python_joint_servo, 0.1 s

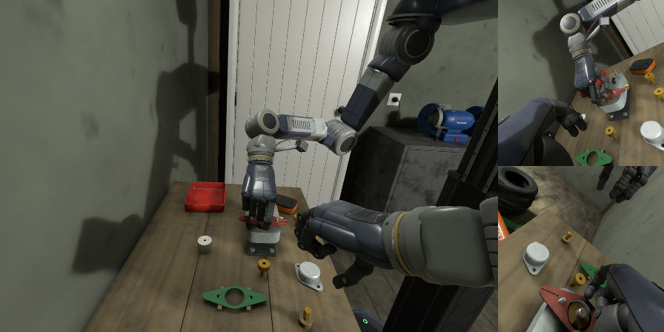R joints 0 29 -28 72 46 -79 -62, 459 35 79, 0 0 -100, 3 100 0, 28, tips 16 18 107, 16 76 108, 6 45 65, -10 42 57, -22 41 52. L joints -82 -57 79 101 106 -58 -69, 398 246 171, 16 -27 -95, -47 82 -31, 55, tips 15 -12 124, 24 -82 125, 6 -82 126, -10 -40 66, -21 -39 60. Torso joints 729. Base. Camera 534 518 430, -6 -92 -39, -100 4 6
right.servo_j([0.000, 0.498, -0.495, 1.262, 0.798, -1.383, -1.083])
right.gripper.move(0.028)
right.move_thumb(0.016, 0.018, 0.107)
right.move_index(0.016, 0.076, 0.108)
right.move_middle(0.006, 0.045, 0.065)
right.move_ring(-0.010, 0.042, 0.057)
right.move_little(-0.022, 0.041, 0.052)
left.servo_j([-1.437, -0.995, 1.373, 1.763, 1.846, -1.005, -1.211])
left.gripper.move(0.055)
left.move_thumb(0.015, -0.012, 0.124)
left.move_index(0.024, -0.082, 0.125)
left.move_middle(0.006, -0.082, 0.126)
left.move_ring(-0.010, -0.040, 0.066)
left.move_little(-0.021, -0.039, 0.060)
torso.move(0.729)
base.move(0.000, 0.000, 0.000)

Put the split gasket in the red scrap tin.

right.servo_j([0.001, 0.506, -0.493, 1.284, 0.799, -1.407, -1.064])
right.gripper.move(0.012)
right.move_thumb(0.016, 0.021, 0.106)
right.move_index(0.017, 0.070, 0.107)
right.move_middle(0.006, 0.044, 0.065)
right.move_ring(-0.011, 0.042, 0.057)
right.move_little(-0.021, 0.041, 0.052)
left.move_ring(-0.010, -0.041, 0.066)
